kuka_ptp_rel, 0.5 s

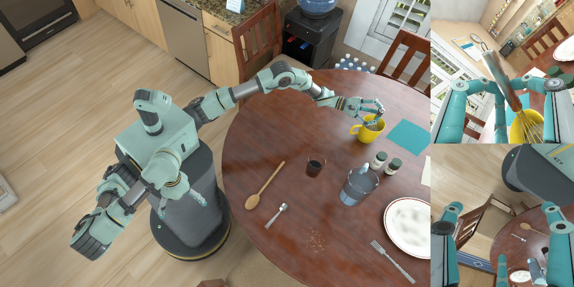R joints 132 32 -79 110 -93 134 129, 310 -121 1273, 0 0 -100, 0 100 0, 142, tips 0 -82 147, 71 41 147, -71 41 147. L joints -52 129 -22 69 -31 -67 -62, 611 728 1145, 96 25 9, 27 -93 -26, 12, tips 0 23 132, 10 -6 130, -2 -6 131. Torso joints 367. Camera 720 -264 2221, -42 33 -84, 71 70 -8

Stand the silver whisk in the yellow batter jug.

L: PTP_REL {A1 -1.50, A2 -0.45, A3 1.50, A4 0.12, A5 1.20, A6 -1.34, A7 -1.88}
L: GRIP(0.0)
